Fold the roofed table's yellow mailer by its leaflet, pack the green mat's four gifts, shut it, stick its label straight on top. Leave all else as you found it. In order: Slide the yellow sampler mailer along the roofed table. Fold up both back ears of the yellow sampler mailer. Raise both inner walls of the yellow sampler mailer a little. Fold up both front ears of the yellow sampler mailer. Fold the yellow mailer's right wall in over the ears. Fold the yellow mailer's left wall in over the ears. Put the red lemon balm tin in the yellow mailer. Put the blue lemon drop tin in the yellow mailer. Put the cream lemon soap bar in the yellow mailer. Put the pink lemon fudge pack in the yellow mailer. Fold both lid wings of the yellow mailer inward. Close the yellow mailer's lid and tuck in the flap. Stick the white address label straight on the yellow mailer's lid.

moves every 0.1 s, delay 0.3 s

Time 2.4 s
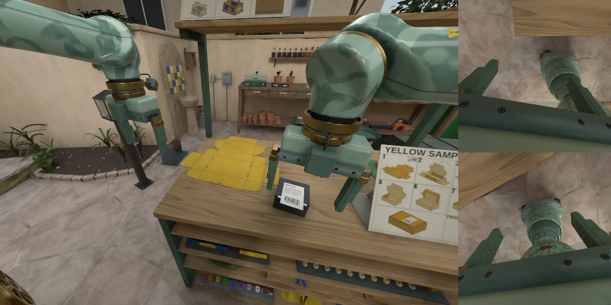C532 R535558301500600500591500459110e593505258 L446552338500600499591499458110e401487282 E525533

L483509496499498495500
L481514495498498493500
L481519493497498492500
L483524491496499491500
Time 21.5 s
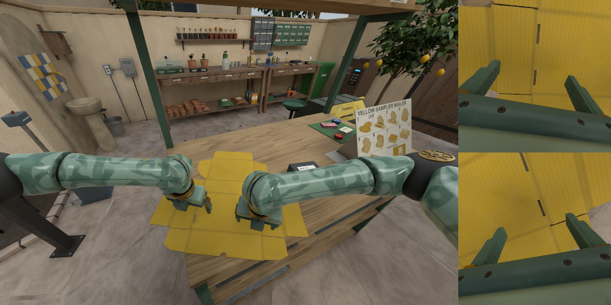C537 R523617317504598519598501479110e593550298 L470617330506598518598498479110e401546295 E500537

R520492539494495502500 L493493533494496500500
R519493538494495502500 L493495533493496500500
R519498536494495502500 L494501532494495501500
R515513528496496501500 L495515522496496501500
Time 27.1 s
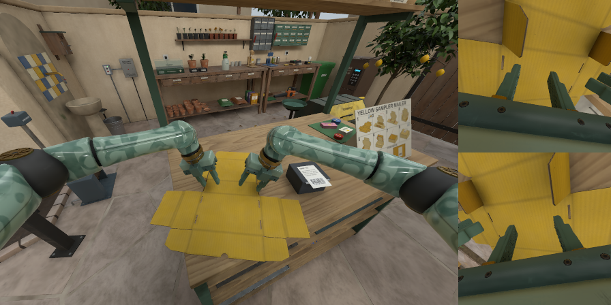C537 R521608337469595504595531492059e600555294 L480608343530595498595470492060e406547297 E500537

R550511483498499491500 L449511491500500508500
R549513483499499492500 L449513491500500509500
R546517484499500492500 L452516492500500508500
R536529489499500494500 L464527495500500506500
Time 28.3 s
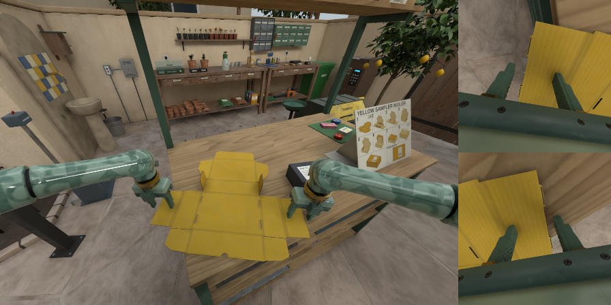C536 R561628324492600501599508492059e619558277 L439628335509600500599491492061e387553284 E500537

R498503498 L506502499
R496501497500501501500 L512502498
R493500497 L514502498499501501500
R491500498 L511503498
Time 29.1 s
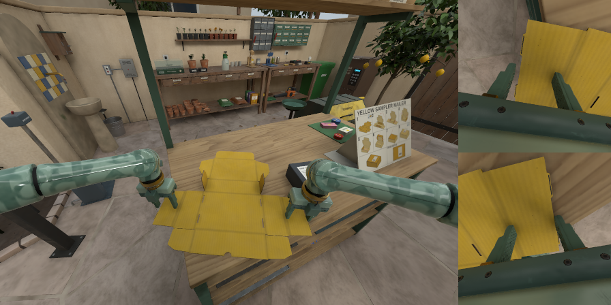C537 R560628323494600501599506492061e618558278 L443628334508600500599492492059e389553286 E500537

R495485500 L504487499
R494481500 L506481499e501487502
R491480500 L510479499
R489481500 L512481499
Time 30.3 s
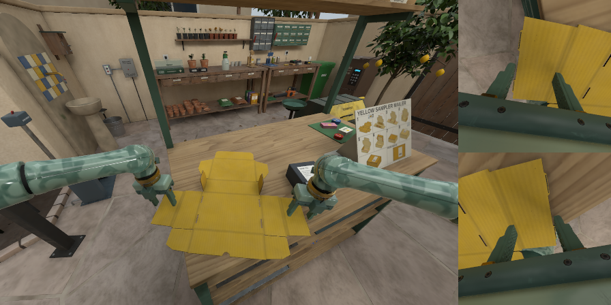C537 R561625322483598501598517492059e622558273 L441626334517599499598483492060e386552282 E500537

R493495500500500499500 L507496499500500501500
R495490500500500496500 L505490499500500503500
R493485500500500495500 L507484499501500505500
R491482500499500495489 L510481499501500506488
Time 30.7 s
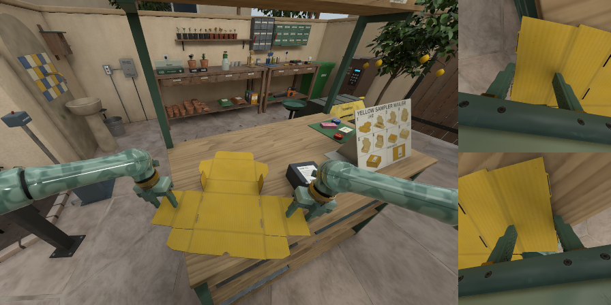C537 R559627322480598502598520492060e622559273 L443627334520598499598480492061e386554282 E500537

R488480500499500494500 L513480499500501506500
R482480500499500495500 L518481497500501504500
R478484501499500497500 L522485497500500503500
R478489501500500499500 L522489497500500501500
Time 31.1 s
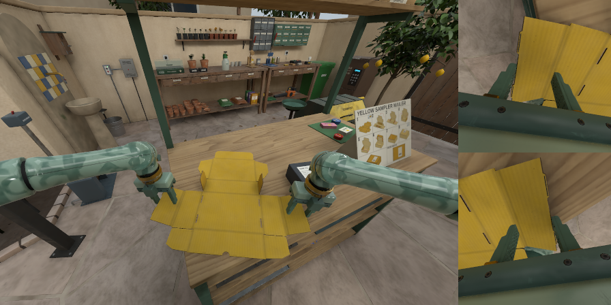C537 R558620323490599501599510491053e620556277 L444620334510600500599490492053e388550285 E500537

R494496500 L506495499
R513501498 L486499501
R523497497 L477497501
R521492494 L478493497
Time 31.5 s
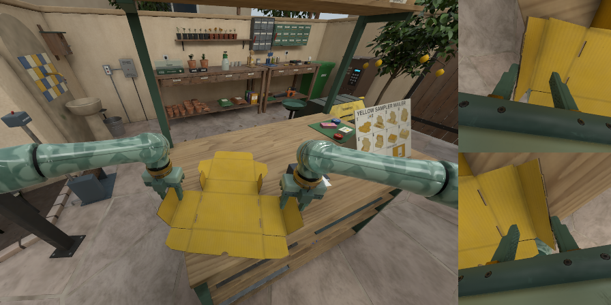C537 R551613323496600500600504491050e614551284 L451614333504600500600496492050e393544289 E500537

R504492479 L492492480
R485495463 L508494461500500501500
R474499457500500499500 L519498454
R468503461500500499540 L525504456500500501540
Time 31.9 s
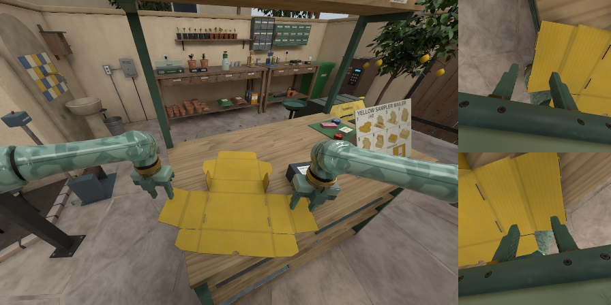C537 R558611319495600501599505491050e620550277 L444612330505600500600495492050e386544284 E500537

R462511469499500500540 L532512463500500500540
R461520478499500500540 L535520471499500500540
R470532486500500500520 L528532481499500500528
R482540492 L516540489
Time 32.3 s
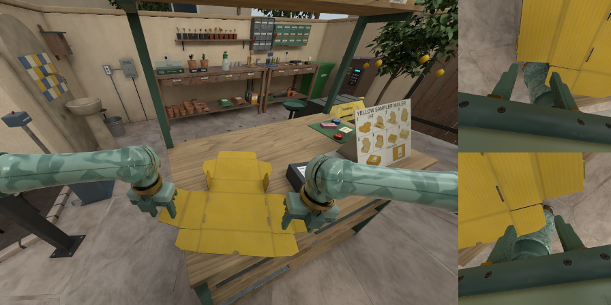C537 R544613303495600501600505491089e616551282 L454613312504600501600496492082e387543284 E500537

R493532496 L507532495
R498518498 L502518498
L500507499
R500507499
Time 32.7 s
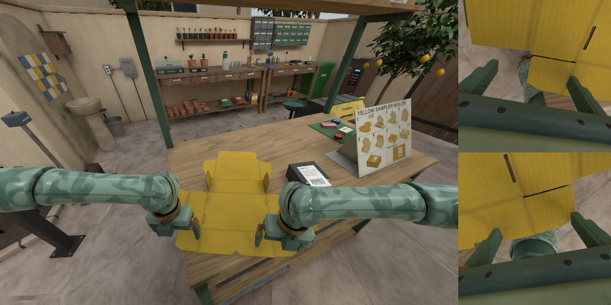C537 R535627298496600501600504491110e608560286 L462628306504600499600496492110e393552289 E500537

hold
hold
R506495502499499503500 L507495499
R512487504 L515487500500499503500
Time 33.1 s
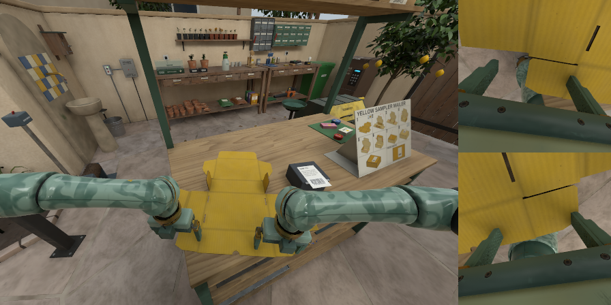C536 R535628299498600502600502492109e608561288 L463628307506600500599494492109e393553288 E500537

R519492506500498503500 L522492501500498502500
R521504506500497502500 L523504500500497501500
R513511505 L515511500
R504511502 L505511500
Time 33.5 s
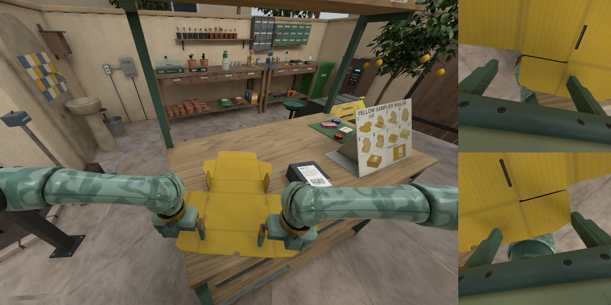C537 R540625300496600501600504494109e612558284 L468625306505600500600495494110e397551292 E500537

R500506499 L500507499
R500503499
hold
hold
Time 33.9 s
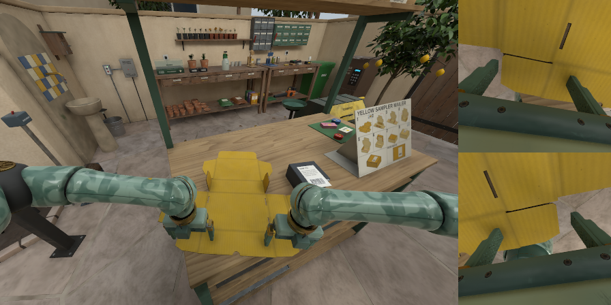C537 R544629301495600501600505495109e615560281 L473628307506600500600494495110e401553294 E500537

R495501500 L501503499
R490499500 L503501499
R488500501 L506500499
R491500501 L507501499
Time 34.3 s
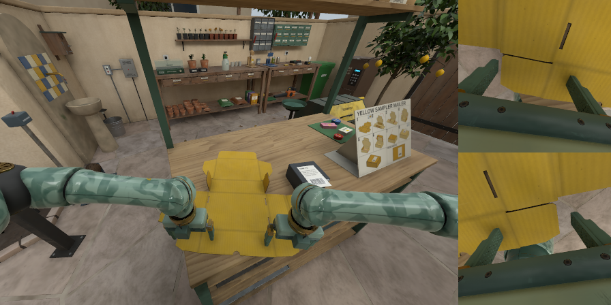C537 R543629301494600501600506495108e615560281 L473628307506600500600494495109e401553294 E500537

R495500500 L505501499
R497499500
R497496500 L502497499
R497491500 L502493499
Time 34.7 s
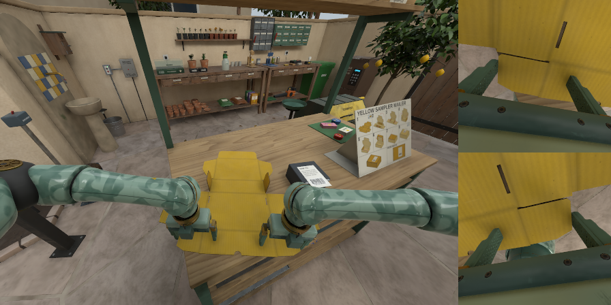C537 R540629301495600500600505495110e611561284 L475628306505600500600495495110e403553295 E500537

R496486499 L504486499
R494482499 L506482499
R491480500 L509480499
R491483500500499502500 L509483499500500498500
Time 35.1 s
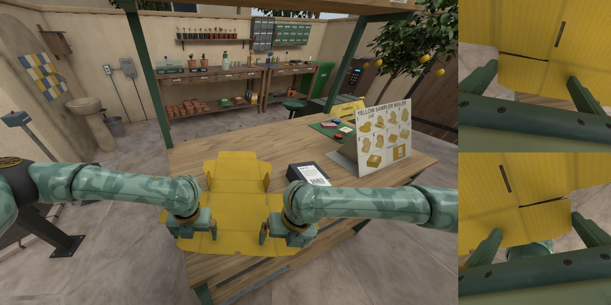C537 R539625301496600500600504495110e611558285 L475625306503600500600497496110e404551296 E500537

R503500500500499507500 L497500500500500492500
R515516499501500513500 L484516500499500487500
R513515499501500514500 L486515500499500486500
R504505500501500512500 L497506499500500487500
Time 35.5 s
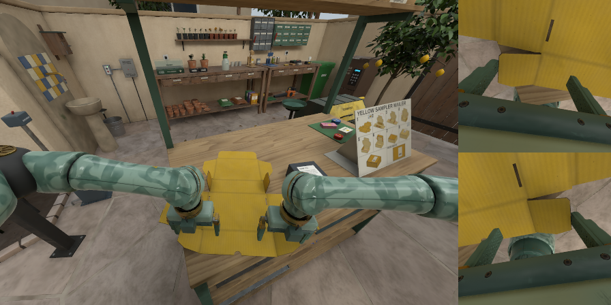C537 R538621301492600500600508496110e612556284 L476620306507600500600493496110e403548295 E500537

R495500500501500509500 L505500499500500491500
R490497500501500507500 L509497499499500494500
R490487500500500507500 L510488499500500493500
R492478500500500508480 L509479499500500492480
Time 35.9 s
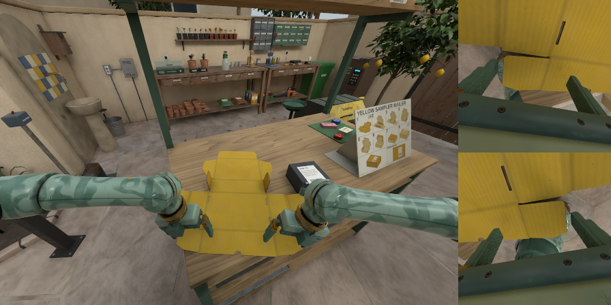C537 R540624301475597501597525496109e621561274 L474624306525597499597475496110e392555287 E500537

R489475499501500510500 L511475498499501490500
R489478500501500510466 L512478498499501490463
R488483500500500507500 L512483499500500493500
R486487500500500504480 L514487499500500496480
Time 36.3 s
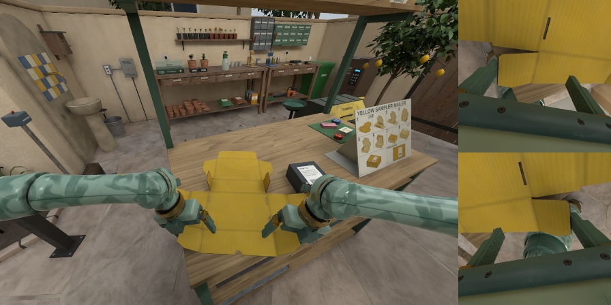C537 R537617302464593502593536496090e623559272 L477616306535594499593465496090e390554286 E500537

R481493500 L519493499
R478500501500500501485 L522500499500500499485
R477509502 L524509499
R477515501500500500495 L523515499500500499495
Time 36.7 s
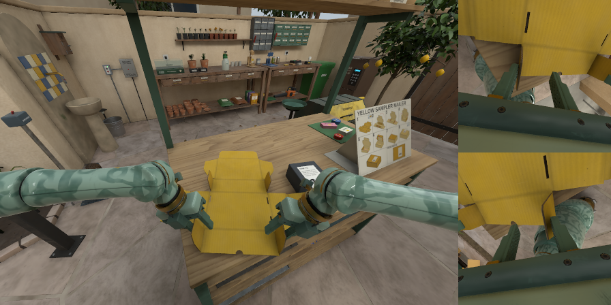C537 R530611302458591502591542496050e621558274 L484611306542591498591458496050e392553288 E500537

R480519500500500501500 L520519499
R484521500 L515522498500500498500
R490521500 L510521498
R494518500 L505518499
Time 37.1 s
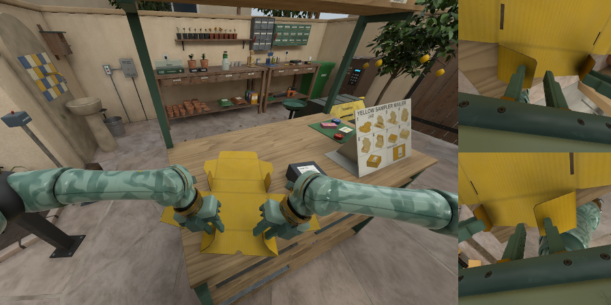C537 R521617302457590502590543496030e614563281 L494617305542591498590458496030e400557292 E500537

R498511500500500501500 L502511500
R500500499 L501501500
R501483499500500499500 L500485504501504501500
R503464498501500497500 L499468508503509503500
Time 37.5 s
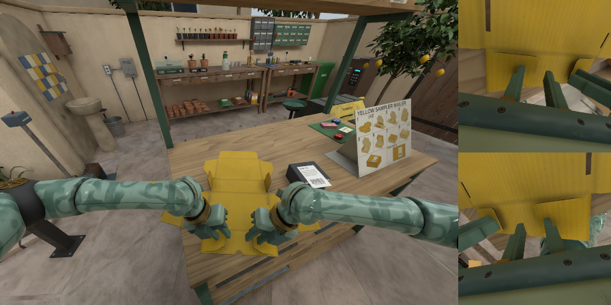C536 R518624303456590502590544496029e611568282 L496623305544590498590456496030e402562293 E500537

R508460496502501491500 L497468511507518505500
R514468494502501486525 L496481512509525507500
R518477495502501483500 L495490514509528509500
R521485495502501483500 L496494515509529509540
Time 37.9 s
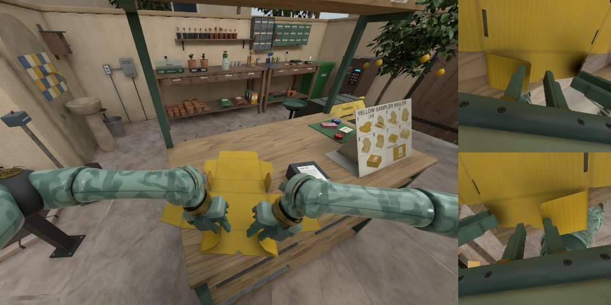C537 R519612302462592504592538496030e611560285 L496614308539592497590461480031e404555295 E500537

R525493494503501483500 L498496514509529508500
R528502494503501483500 L500498514509529508500
R524518496502500487500 L502500514508529508500
R516531498501500491500 L504502515506530508500
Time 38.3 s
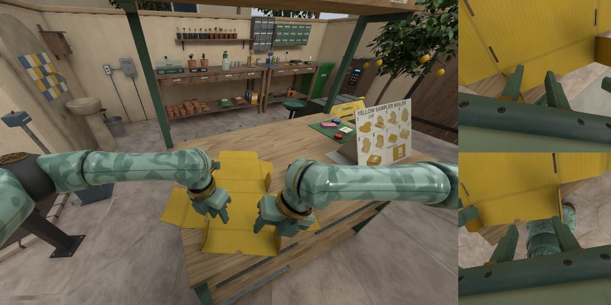C537 R529605300486599508599515496055e609548289 L494611314526596496576477439066e410550299 E500537

R508523499 L507503515505530508500
R503507499 L510504515504530508500
L511507515504530508500
L511512514504529508500
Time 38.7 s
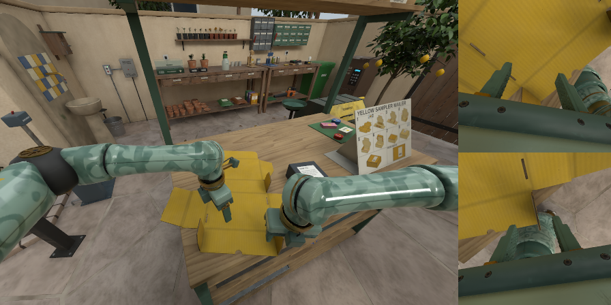C537 R536615298500599510600501496055e608550289 L496612321513599497542492410070e420550302 E500537

L508524512503522506500
L505533508502515504500
L503524503
L501509500501502500500
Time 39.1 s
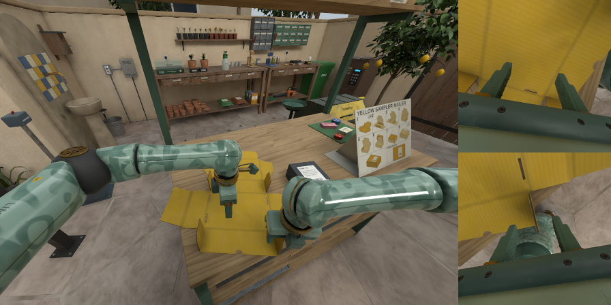C537 R536615298500599510600501496055e608550289 L500618327501600499502499400070e432554304 E500537

hold
hold
hold
hold
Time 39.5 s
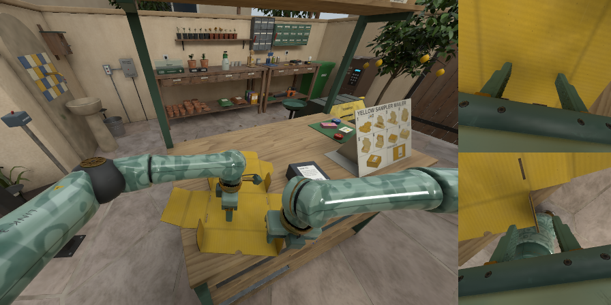C537 R536615298500599510600501496055e608550289 L501624328500600500495500400070e435558303 E500537

R499500499
L499500500
hold
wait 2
R503500501 L503503501
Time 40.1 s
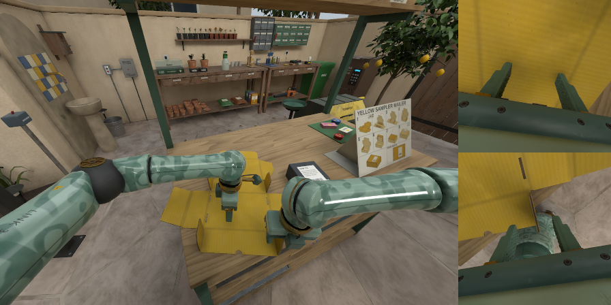C537 R536615298500599510600501496055e608550289 L501625328500600500495500400070e434558303 E500537

R505502503 L505508502
R504502502 L504512501
R501500500 L500513500
R494499499 L492510499500499500500
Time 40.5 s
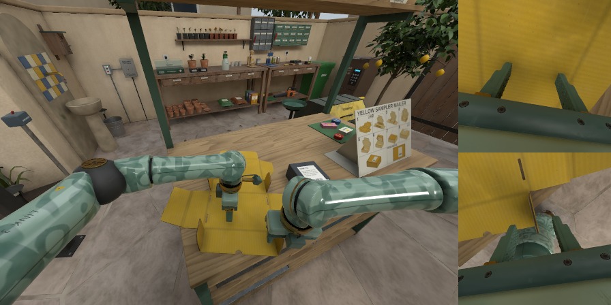C537 R537615299500599510600501496055e608550289 L502626329500600500495500400070e435559303 E500537

R489500499 L485510498
R486500499500500499500 L478510498
R486499499 L476510498
R491499500 L483510499
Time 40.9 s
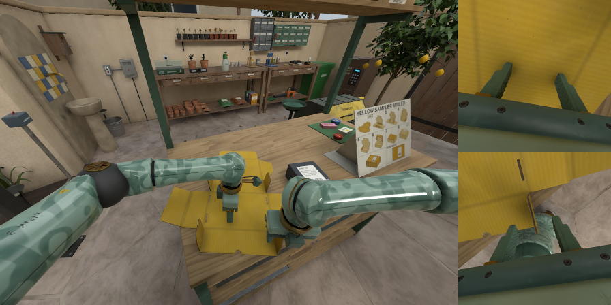C536 R535616299500599510600501496055e608550289 L501628329501600499496499400070e435561303 E500537

L491510499
hold
hold
hold
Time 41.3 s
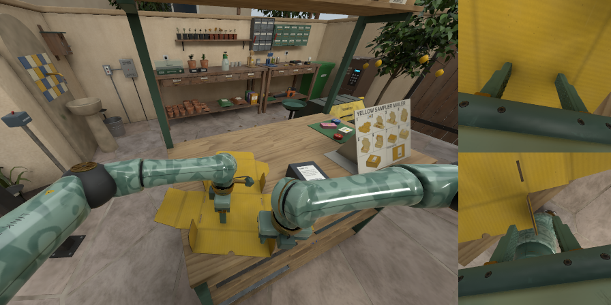C536 R531615299501599510600500495055e603550293 L496628329502600499496499400070e429560303 E500537

hold
hold
R499500501
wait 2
R499499500
hold
R499502500500500500471 L496510500
R499506500 L498511500
R500506500500500500460 L500511500
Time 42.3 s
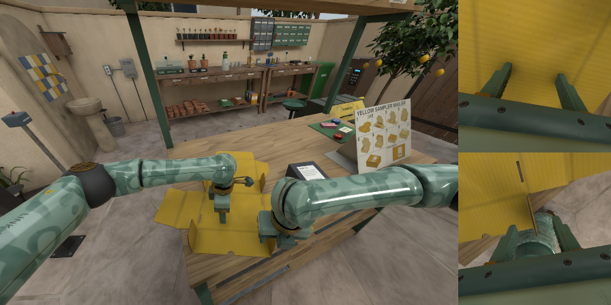C537 R531615299500599510600500496055e603550293 L496628328501600499496499400070e429560303 E500537

R500503501500500500474
hold
hold
R502499503498500500500
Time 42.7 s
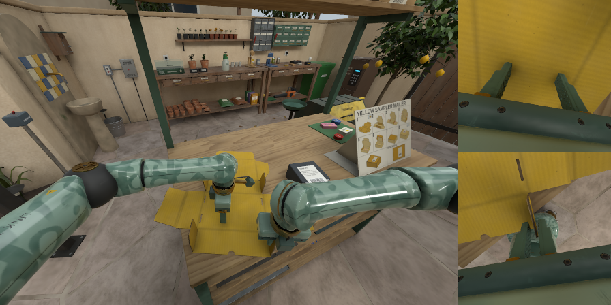C536 R531617299500599511600500496003e603551293 L497628329501600499496499400070e430560303 E500537

R502497507494500500500
R503495511489500499500
R503493516485501500500
R502493520483501500500
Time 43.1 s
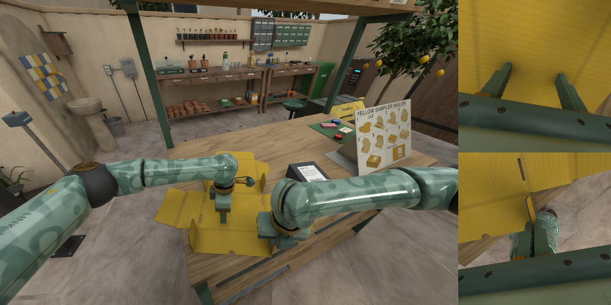C536 R531617299499600508600501496002e603552293 L497628329501600499496499400070e430560303 E500537

R502495521483501500500
R501497522485501501500
R501500523487501501500
R501504524490501501500
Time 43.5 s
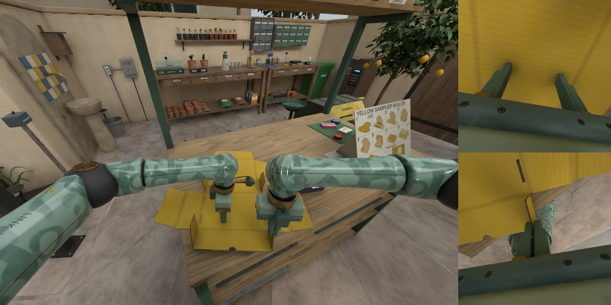C536 R532614305499598478600500496002e600549295 L497628329500600499497499400070e430560303 E500537

R501507523494502500500
R501510520496502500500
R501513519
R501516518501501499500
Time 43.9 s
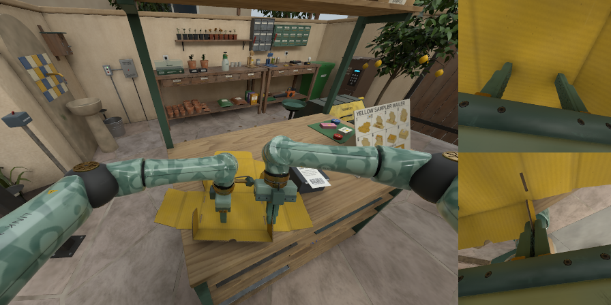C536 R532613312498592461600501497003e595549298 L497628329500600499497500400070e430560303 E500537

R501518516501501499500
R501519513
R501520511
R501520508
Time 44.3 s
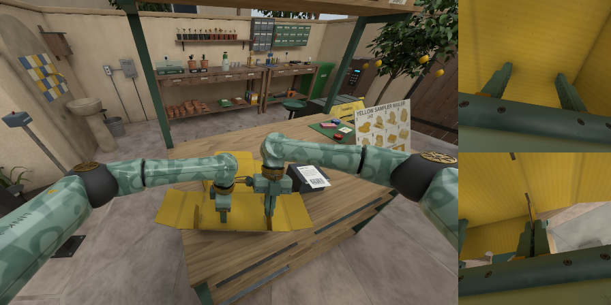C536 R532616319498590456600500496003e590551300 L497628329501600499497499400070e430560303 E500537

R501520505
R500517502
hold
R501506504505500500540
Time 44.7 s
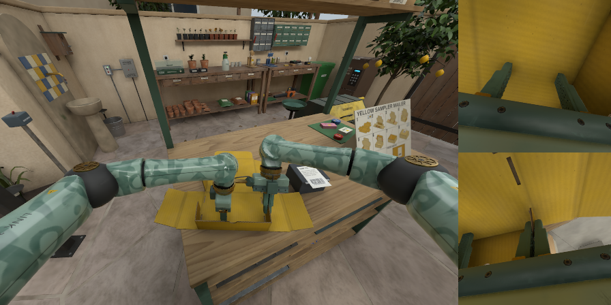C536 R533622324498590457600500495003e586555301 L497628329501600499497499400070e431560303 E500537

R501499517512500500540
R502494532518500499540
R502491538518500499523
R503493540516500499500
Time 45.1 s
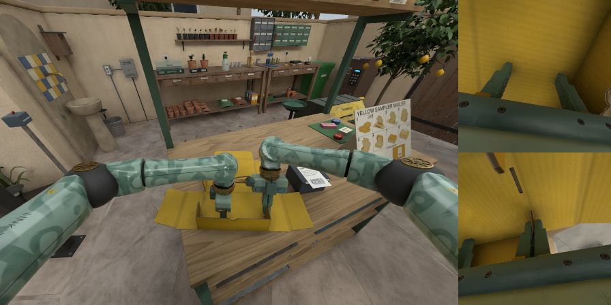C536 R533623328498593464600500495032e586555300 L497628329501600499497499400070e430560303 E500537

R502497541514500500500
R502499542513500500500
R502501542512500499500
R502501533509500499500
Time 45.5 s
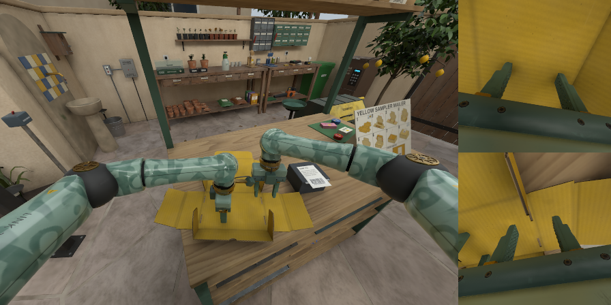C536 R534620345499599487600500495055e584554301 L497628329501600499497499400070e430560303 E500537

R501501516505500500500
hold
hold
R500500500
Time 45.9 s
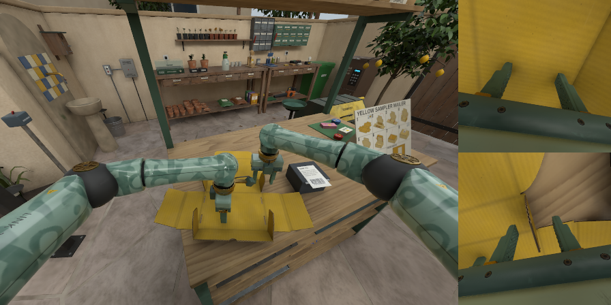C537 R534620358500600500600500496055e580554302 L497628329501600499497499400070e430560303 E500537

R500501502
R499501505500498500500
R498501505500498500460
R499501502500499500460
